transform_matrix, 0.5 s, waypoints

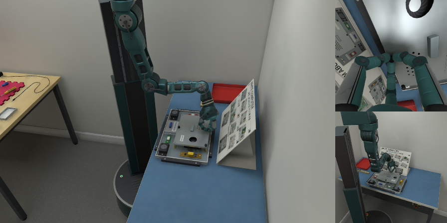R 287 318 72, 0 0 -100, -98 -19 0, 8, tips 0 -11 151, 11 6 151, -11 6 151. Base. Camera 1258 -176 1043, -76 21 -62, 30 95 -5
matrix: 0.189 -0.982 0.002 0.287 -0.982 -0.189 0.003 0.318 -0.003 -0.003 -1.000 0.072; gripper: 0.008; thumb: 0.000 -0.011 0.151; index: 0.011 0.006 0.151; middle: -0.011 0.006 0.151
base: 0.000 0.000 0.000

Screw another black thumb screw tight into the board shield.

matrix: -0.836 -0.548 0.002 0.287 -0.548 0.836 0.005 0.319 -0.004 0.003 -1.000 0.072; gripper: 0.000; thumb: 0.000 -0.012 0.151; index: 0.011 0.006 0.152; middle: -0.012 0.006 0.151
